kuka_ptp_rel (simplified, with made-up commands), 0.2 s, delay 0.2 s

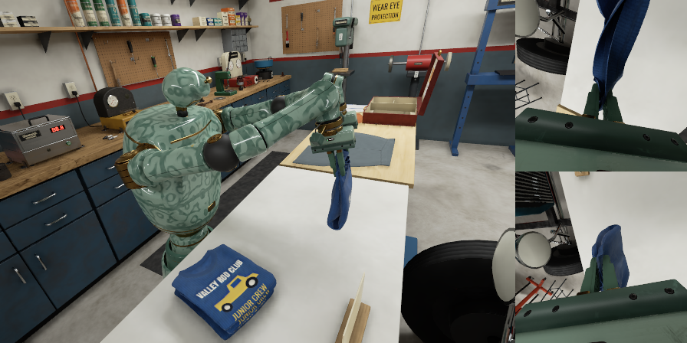R joints 115 5 -77 49 -141 123 90, 665 -69 282, 24 0 -97, -97 0 -24, 7. L joints 113 7 -72 52 121 -126 -3, 663 75 284, 25 -1 -97, -97 0 -25, 8. Torso joints 237. Base. Camera 719 -751 631, -37 81 -45, 93 37 -8

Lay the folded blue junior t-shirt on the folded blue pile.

R: PTP_REL {A1 -0.01, A2 0.12, A3 -0.01, A4 0.34, A5 -0.03, A6 0.08, A7 0.17}
R: GRIP(7.1)
L: PTP_REL {A1 -0.02, A2 0.15, A3 0.01, A4 0.20, A5 0.05, A6 -0.01, A7 0.06}
L: GRIP(7.5)
SET_base({forward -22.7, left -41.1, turn_left -4.88})
